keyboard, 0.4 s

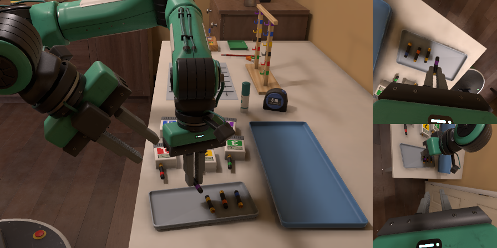R -62 271 456, 66 71 24, 67 -71 24, 26. L 17 439 614, 1 100 -1, -93 0 -37, 9. Camera 506, 0 46 89, 100 0 0

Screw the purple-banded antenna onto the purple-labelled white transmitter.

L> d4 r33 k4 q39 l5 x9
